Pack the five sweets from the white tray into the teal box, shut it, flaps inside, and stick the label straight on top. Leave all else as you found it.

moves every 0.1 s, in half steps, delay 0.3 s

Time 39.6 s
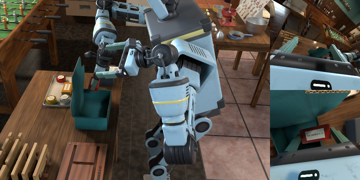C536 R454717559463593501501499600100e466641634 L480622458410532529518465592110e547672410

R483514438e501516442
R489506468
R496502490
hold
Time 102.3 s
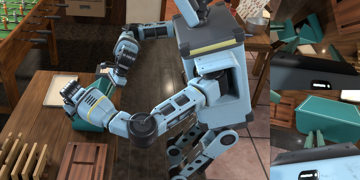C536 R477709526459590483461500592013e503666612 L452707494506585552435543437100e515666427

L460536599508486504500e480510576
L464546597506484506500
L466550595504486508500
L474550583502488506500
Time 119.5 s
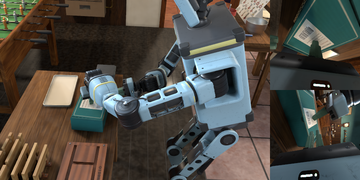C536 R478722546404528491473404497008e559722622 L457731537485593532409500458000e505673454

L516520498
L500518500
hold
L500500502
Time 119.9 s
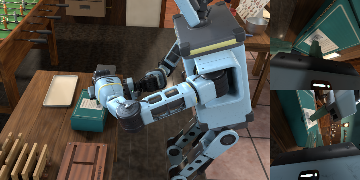C536 R478722546404527490473404497008e559722622 L466731536485593532409500458000e507674449

L500488502
L500470502
L500462500
L500476500
L500492500
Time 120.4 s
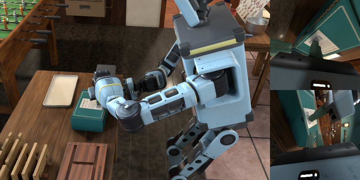C536 R478722546404528491473404497008e559722622 L466730537485593532409500458000e507673449

hold
hold
R500482518500500498540 L500480484500498500540
R499462538498500494540 L497460466500494500540
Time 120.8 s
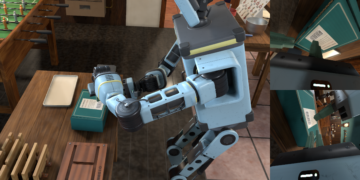C536 R478722546404527491473404497008e559722622 L466725537485593532409500458000e506671448

R489460554494504482540 L497452442500484500540e511470448
R479468564489508468540 L500458424500474500540e521472434
R473472569485512460540 L500462410502466500540e528478427
R473478569485512458540 L500466408502462500540
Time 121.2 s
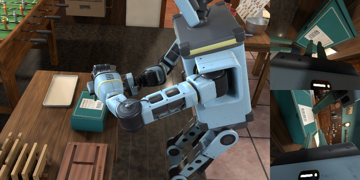C536 R478717552405531490469405499029e559721625 L465719532484593532411500455023e507669445

R475480567485512456540 L500466408500462500540
R475478567485512456530 L500464410500464500536
R475478565485510458500 L502468410500464500500
R477480560485510460500 L502470416500466500500
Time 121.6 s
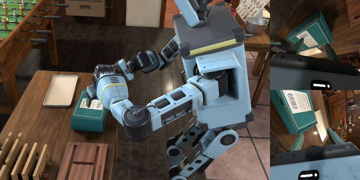C536 R472711567417556493444418513087e552716630 L465711512475593527425500434081e512664430

R485484544487508468500 L501478436500474500500
R491488528492504480500 L499486458500482500500
R496494514498502490500 L500494480
R498498506
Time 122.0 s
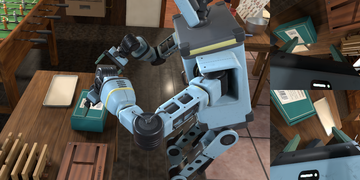C536 R467706581439578490423443528110e542709633 L465704493468593520446500416109e522660415

hold
L500500500
hold
hold
hold
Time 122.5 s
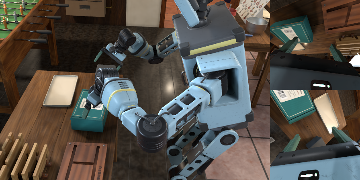C536 R466705583442581490420447529110e540708633 L465703490467593519450500414109e524659414

hold
R500502500
hold
hold
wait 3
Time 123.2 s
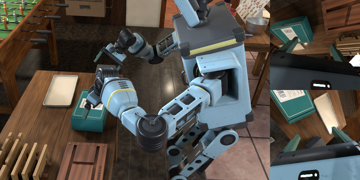C536 R466705583442581490420447529110e540708633 L465703490467593519450500414109e524659414

hold
hold
hold
hold
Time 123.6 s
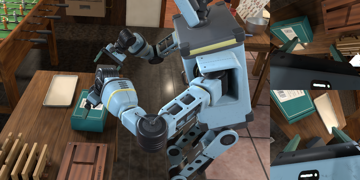C536 R466705583442581490420447529110e540708633 L465703490467593519449500414109e524659414

hold
hold
hold
hold
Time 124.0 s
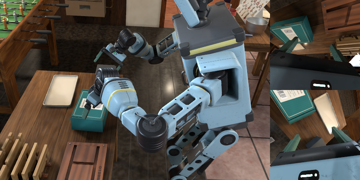C536 R466705583442581490420447529110e540708633 L465703490467593519449500414109e524659414

done
